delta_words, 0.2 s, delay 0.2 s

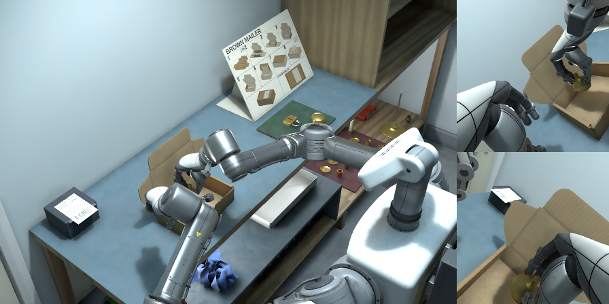R -141 1172 1230, -1 100 1, -87 -1 49, 23, tips 15 30 134, 26 70 135, 7 69 135, -11 47 60. L -199 1117 1063, -9 99 14, 54 17 -82, 40, tips 14 -22 134, 26 -79 135, 7 -79 135, -11 -43 71. Base. Camera 1289, -1 64 77, 100 2 0

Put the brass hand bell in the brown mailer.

R left 30 down 75 near 27 tipleft 1 close 15t500523493i498487496m499488495r500500500 L right 0 close 1t500499500r500499500 B500500500
